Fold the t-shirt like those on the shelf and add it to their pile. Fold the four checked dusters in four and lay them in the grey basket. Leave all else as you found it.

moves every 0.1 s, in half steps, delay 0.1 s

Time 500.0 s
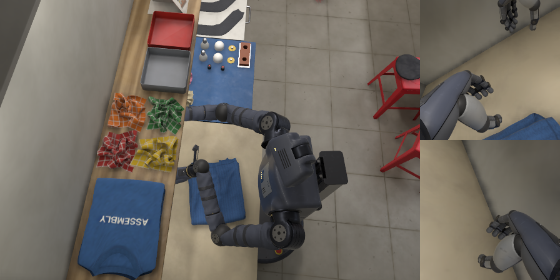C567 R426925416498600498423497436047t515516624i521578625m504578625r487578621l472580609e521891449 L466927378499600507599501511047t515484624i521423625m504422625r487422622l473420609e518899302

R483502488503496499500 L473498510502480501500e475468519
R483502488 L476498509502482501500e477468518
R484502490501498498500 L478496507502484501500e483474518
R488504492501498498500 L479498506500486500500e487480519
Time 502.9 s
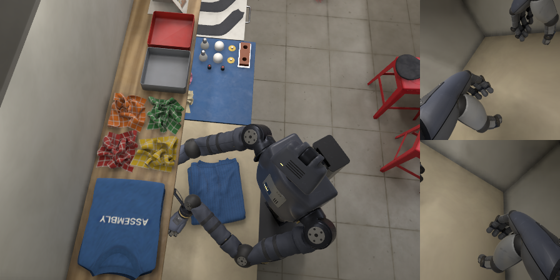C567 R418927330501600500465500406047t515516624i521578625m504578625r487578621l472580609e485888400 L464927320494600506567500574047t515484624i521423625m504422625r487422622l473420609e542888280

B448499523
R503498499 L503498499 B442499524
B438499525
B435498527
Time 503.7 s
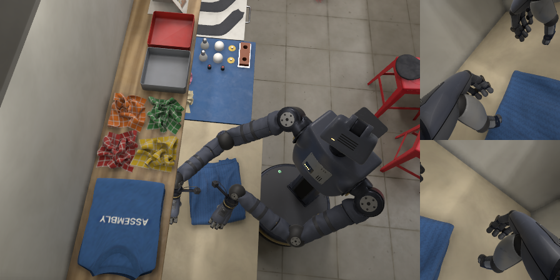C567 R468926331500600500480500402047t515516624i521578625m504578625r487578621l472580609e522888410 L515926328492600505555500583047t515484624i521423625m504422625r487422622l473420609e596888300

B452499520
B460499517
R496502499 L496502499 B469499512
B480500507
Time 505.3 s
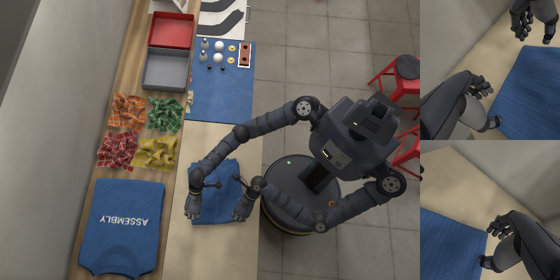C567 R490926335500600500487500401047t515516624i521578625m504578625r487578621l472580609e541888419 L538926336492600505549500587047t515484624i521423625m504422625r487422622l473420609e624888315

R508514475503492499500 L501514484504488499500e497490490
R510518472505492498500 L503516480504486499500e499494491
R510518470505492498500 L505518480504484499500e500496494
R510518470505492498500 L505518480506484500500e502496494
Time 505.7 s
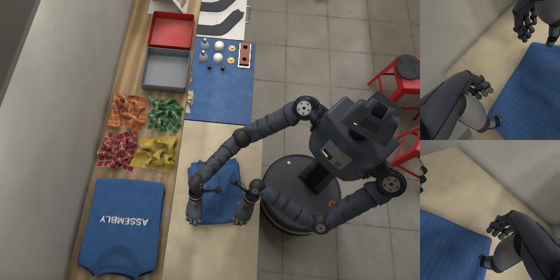C567 R492929330502600503493503400047t515516624i521578625m504578625r487578621l472580609e541886413 L538930332492599507540497592047t515484624i521423625m504422625r487422622l473420609e624887314

R510518472505492498500 L503518480504484501500e502496494
R508520475504492499500 L502520482504486501500e499496496
R506520481504494499500 L502520488504490501500e499496496
R504520489 L503518492502494501500e499496496
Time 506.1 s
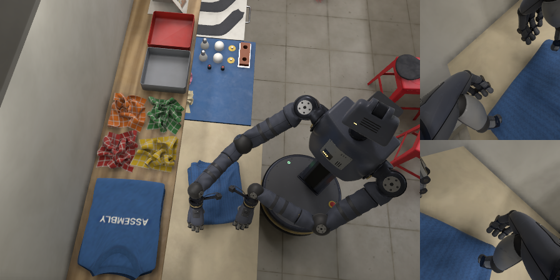C567 R494934324503600507499507400047t515516624i521578625m504578625r487578621l472580609e542883404 L539934328490599509530494595047t515484624i521423625m504422625r487422622l473420609e624886312

R502520494 L501518496e497496497
R501522498 L500520500e498498499
R500522500 L499522502e497498501
R500522500 L499524502e496496501
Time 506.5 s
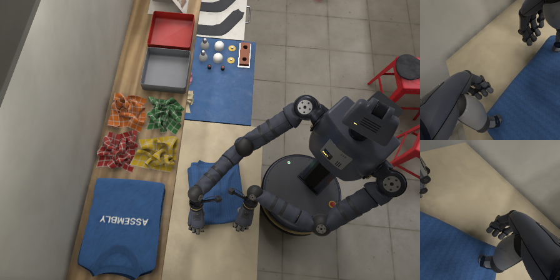C567 R494939323504600508499508400047t515516624i521578625m504578625r487578621l472580609e543882400 L539938327490599510528493596047t515484624i521423625m504422625r487422622l473420609e624885312

R500522500 L500522500e496496499
R500520500 L502520501e498498499
R500516500 L502516501
R500512500 L500512500
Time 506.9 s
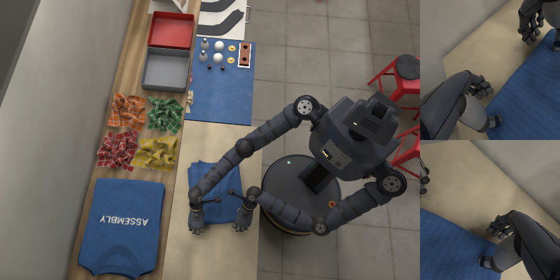C567 R494943323504600508499508400047t515516624i521578625m504578625r487578621l472580609e544883399 L539943328490599510528493596047t515484624i521423625m504422625r487422622l473420609e623885312

R500508500 L500508500
hold
hold
hold
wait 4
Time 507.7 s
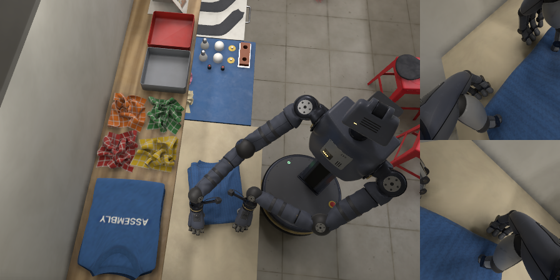C567 R494944323503600508499508400047t515516624i521578625m504578625r487578621l472580609e545883398 L539944328490599510528493596047t515484624i521423625m504422625r487422622l473420609e623885312

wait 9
R499502502t500501500r500497500l500497500 L500502500t500499500r500503500l500503500
R501502504t500506500i500497500m500499500r500494500l500494500 L501502503t500494499i500503500m500501500r500506500l500506500
R501502504t500504500m500497500r500497500l500497500 L501502504t500496500m500503500r500503500l500503500
R501502504t500506500i500497500m500498500r500496500l500497500 L501502504t500494500i500503500m500502500r500504500l500504500
Rt501514497i500492499m500496499r500497500l500497500 L501502503t501486498i500507499m500504499
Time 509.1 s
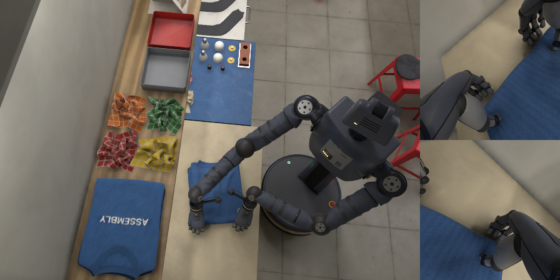C567 R494944324503600508499508400041t515519624i521575625m504576625r487574622l472576609e544883399 L539944328490599510528493596042t515481624i521425625m504424625r487426622l473424609e623885312

R499502502t500504500i500495500m500495500 L501502503t500496500i500505500m500505500r500503500l500504500
R499502504r500498500 L501504503l500502500
Rt500499501i500498500m500496500r500497500l500497500 L501504503t499500501i500503501m500504501r500503500l500503500
R501502504t500499500i500499500m500501500r500496500l500496500 L502502505t500501500i500501500m499500500r500504500l500504500
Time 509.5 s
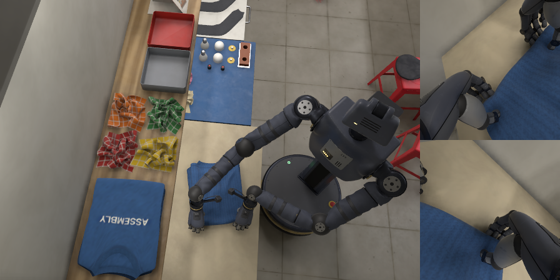C567 R494945325503600508499508400030t515526624i521570625m504571625r487571622l472573609e544884400 L539944329490599510528493596031t516475624i521430625m504429625r487429622l473428609e623886313

R501502504t501510498i500493499m500498500r500495500l500495500 Lt500489497i500507498m500503499r500505500l500505500
R500502506t502520494i500488497m500495499 L501504504t501478493i500513496m500506498r500505500l500505500
Rt503525492i499486496m500492498 L501504504t502474491i500515496m500508498
R499504504t502521492i499488496m500493498r500497500l501497500 L501504504t502480493
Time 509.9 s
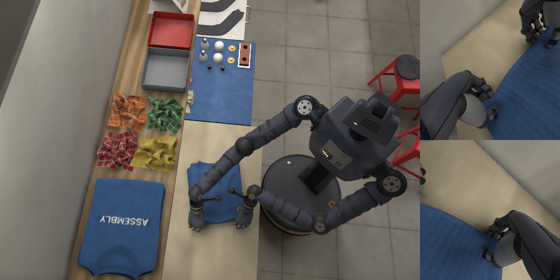C567 R494944326503600508499508400014t516536622i521562624m504568624r487566622l472568609e544885401 L539944330490599510528493596013t516463621i521438623m504433624r487435622l473433609e623886313

R499502502t501516494i499491497m500494498r500496500l500496500 L503502503t501486495i500509498m500505499r500503500l500503500
R499502504i500490497m500496499r500496500 L503502503i499510497m500504499r500504500
R501502504i500489497m500496499r500496500l500497500 L501504504t501487495i499512497m500505499l500503500
R500502506t501515494m500496499 L500504506t501486494i499513496m500505499r500504499l500503500
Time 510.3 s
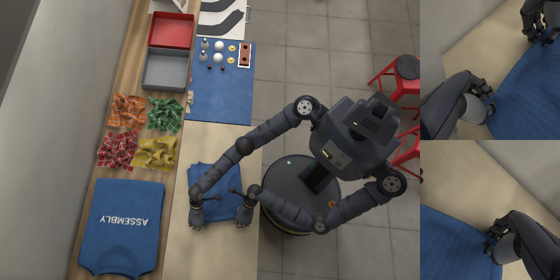C567 R494945327503600508499508400006t517541621i520561624m504563623r487563622l472564609e544885402 L540944331490599510528494596005t517457620i521438624m504437624r487438622l472436609e623886313

Ri500488497m500495500r500497500l500498500 L502504507m501505499l500503500
R498502506t501516493i500487496r500497500l500498500 L504504508t501485494i500514496m501505499r500503500l500503500
R500504506m501495499l500498500 Lm500505499r500503500
Rt500517493i499486496m501495498r500497499l500498500 L501504504m500506498l500502500
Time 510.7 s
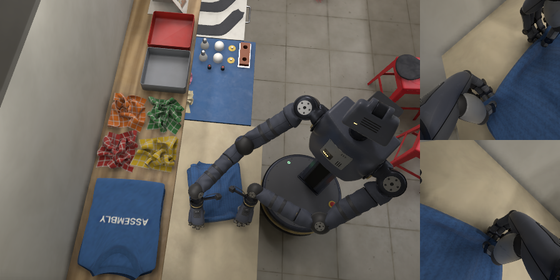C567 R494945328503600508499508400005t518541621i521561624m504561624r487561622l472561609e544886403 L540944332490599510528494596003t517457621i521439625m504439624r487440622l472440609e623886314

R499504504r500497499l500498500 Lt501484493i499515495r500503500l500502500
Rt500518492m500495498 Lt501483493i499516495m500506498
Rt500519492i499485495m500494498r500497500l500498500
Lm500507498r500502499l500501500
Lt501482492i498517494r500503499l500502500
Rt501520491m500494498r501497499l501499500 Lt501481491m501507497
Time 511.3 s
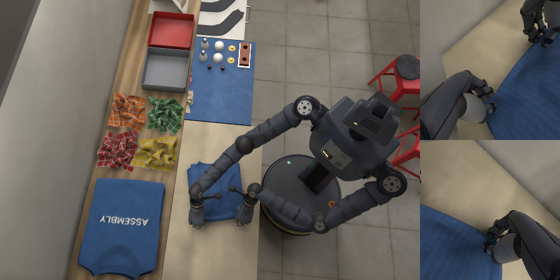C567 R494944328503600507499507400004t517541622i520560625m504560624r487558622l472558609e544886404 L540944332490599509528494596003t517457622i522439626m503440625r487443622l472443609e623886314

Ri500484494 Lm501507497r501503500
Li499518493l500501500
Rl500499500
Rr500498500
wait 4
Rr500498499
R499502502 L501502503
R499494502 L501494503
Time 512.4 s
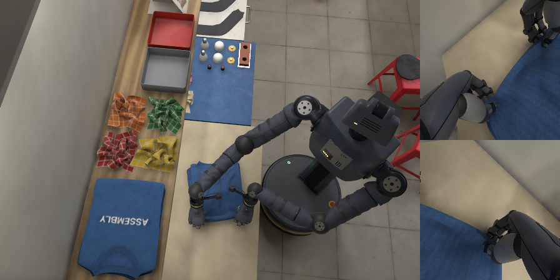C567 R494944328503600507499507400004t518541622i520560625m504560624r487557622l473557609e544886404 L540944332490599510528494596002t517457622i521439626m504441625r488445622l472444609e623886314

R497486503 L500486500
R497478501t501521491m501494498 L500478500e493482489
R500470500 L502472501e491472484
R501466503498500499500 L502468501e491472484
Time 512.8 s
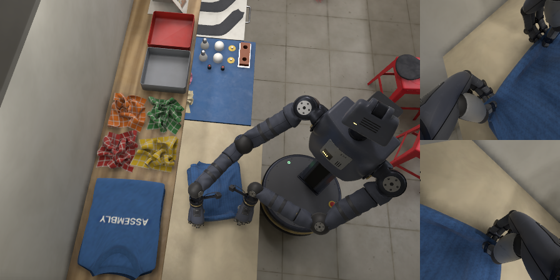C567 R494942328504600508499508400004t518541622i520560625m504559624r487556622l473557609e544886405 L540941332490599510528493596002t517457622i521439626m504441625r488446622l472444609e623885313

R500462506496502499500i500483494r500498500l500499500 L499462502498504499500
R498458512496504501500 L499458504496506501500
R499454515494506500500t501521490m500494497 L500452506493508502500
R500448519492506499500r500498499 L499450508493510502500
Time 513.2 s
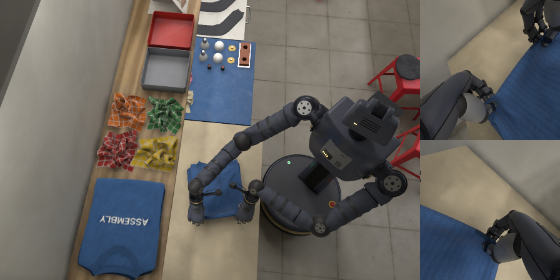C567 R494933329504600506498506400004t518541623i521560626m505559625r487556622l472556609e542886409 L540933333490599508530495595002t517457622i520439626m504441625r488446622l472444609e621879310

R500446519490508499500t500522490i499482494 L499446508493512502500
R499446523490508499500 L499444508491512501500e490464486
R499444523490508499500m500493498 L499444510490514503500e484450484
R499446523490510499500r500498500l500499500 L499446510490514503500e486448485
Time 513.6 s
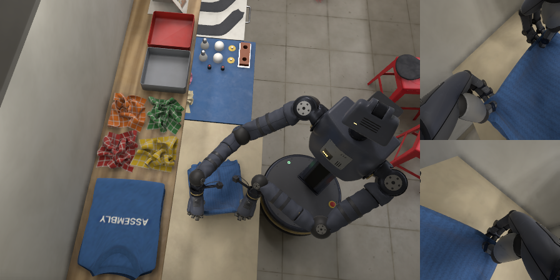C567 R494922334504600498492498400004t518541623i520560626m504559624r487555622l472556609e541887418 L540922334489599503538501592002t517457622i520439626m504441625r488446622l472444609e619874307

R500448523489510501500t501523489 L499448508491512501500
R500450523489508501500i500482493m500493497 L499450508493512502500
R499454521490508499500t501524489r501498499l500499500 L499454508492512504500
R500458519492506499500 L500458506492512504500
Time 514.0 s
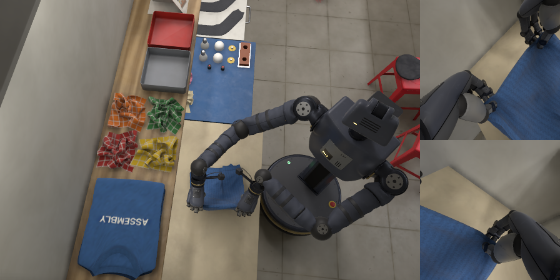C567 R493910338503599490485490402004t518540623i521560626m504558625r487554622l472555609e540888426 L539910336487599498547508588002t517457622i520439626m504441624r488446622l472444609e617865305

R499466516494506500500 L501464504495510502500
R500472513494506500500r500498499 L499472504495506502500
R499480508 L499482502497504503500
L501492503t501481491
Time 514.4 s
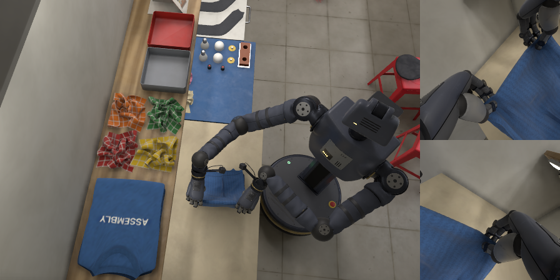C567 R493902342503599484480485403004t518540623i522560626m504558625r488554622l472554609e540888430 L539902337484599494553514584002t517457622i520439626m504441624r488446622l472444609e617861303

R500498500
hold
Lm500507497
hold
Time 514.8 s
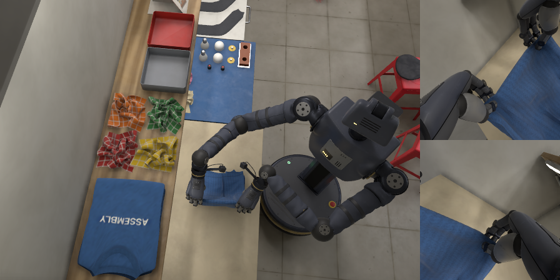C567 R493901342503599483480484403004t518540623i522560626m504558625r487554622l472554609e540887431 L539901337483598494554515583001t517457622i520439626m504442624r488446622l472444609e617861303

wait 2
R502496501 L500496500
R502490501e499490504 L500490500e498484499
R500480500e499478504 L500480500e498472499
R500470500e501468503 L502470501e500468500
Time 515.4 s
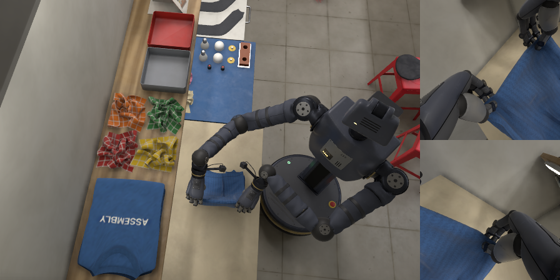C567 R493900342503599484480484403004t518540623i522560626m504558625r487554622l472554609e540886431 L539900338483598494554514583001t517457622i520439626m504442624r488446622l472444609e617859303

R502462501e502462501 L503462499e500462500
R503454499e500458500 L503454499e500456500
R501446498e498456499 L501446498e498454499
R500452500e498458499 L500452500e500458500
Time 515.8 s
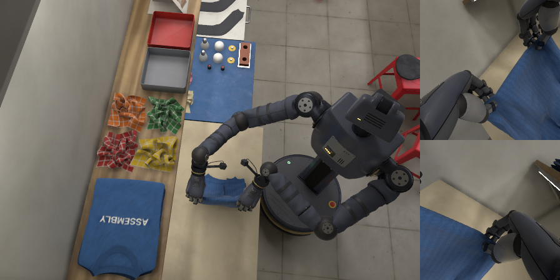C567 R493890342503599483480484403004t518540623i522560626m504558625r487554622l472554609e540878431 L539890337483598494554514583001t517457622i520439626m504442624r488446622l472444609e617851303

R500456500e499460502 L500456500e499460502
R500462500e501462503 L501462503e499462502
R500460500e502462501 L502460501e500460500
R502462501e502462501 L500462500e500462500
